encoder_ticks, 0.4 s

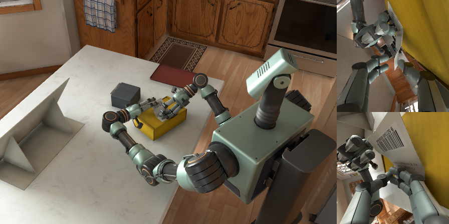R joints 24 -6 100 50 -101 123, 546 -19 1012, 17 81 -56, -10 -55 -83, 0, tips 0 -9 144, 12 0 145, -12 -1 144. L joints 40 -2 58 84 -91 -117, 614 -13 1041, -2 -100 -8, 58 5 -82, 18, tips 0 19 146, 12 -17 147, -12 -16 146. Torso joints 721. Base. Camera -290 760 2073, 53 -52 -67, -67 -74 4
2321,1985,3190,2618,899,3452,0,0,-9,144,12,0,145,-12,-1,144,2508,2026,2705,3004,1015,716,18,0,19,146,12,-17,147,-12,-16,146,721,0,0,2048

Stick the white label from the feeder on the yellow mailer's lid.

2314,1985,3187,2618,902,3450,0,0,-8,143,12,2,145,-12,5,146,2490,2025,2738,2995,1010,621,18,0,18,145,12,-17,147,-12,-17,147,720,0,0,2048
